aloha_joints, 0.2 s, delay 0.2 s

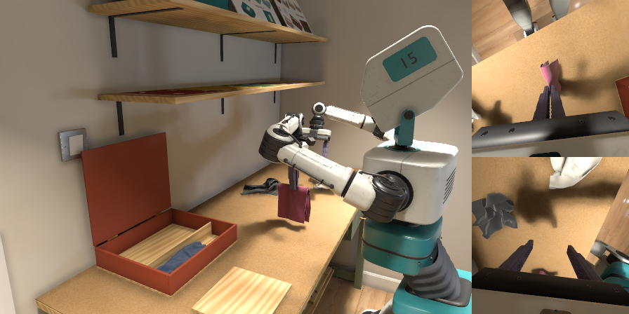R joints 107 50 -90 74 111 -101 -72, 515 -305 171, -4 24 -97, -99 -16 0, 89. L joints 111 11 -92 84 111 -91 67, 442 -13 160, 0 -6 -100, 11 99 -6, 5. Torso joints 255. Base. Camera -179 1092 596, 62 -75 -25, -77 -63 -1
[1.932, 0.198, -1.599, 1.466, 1.939, -1.593, 1.169, 0.04, 1.863, 0.880, -1.572, 1.288, 1.933, -1.766, -1.255, 0.69, 0.255, 0.000, 0.000, 0.000]

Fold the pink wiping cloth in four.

[1.951, 0.303, -1.582, 1.527, 1.905, -1.684, 0.939, 0.04, 1.863, 0.881, -1.572, 1.288, 1.933, -1.765, -1.255, 0.69, 0.255, 0.000, 0.000, 0.000]
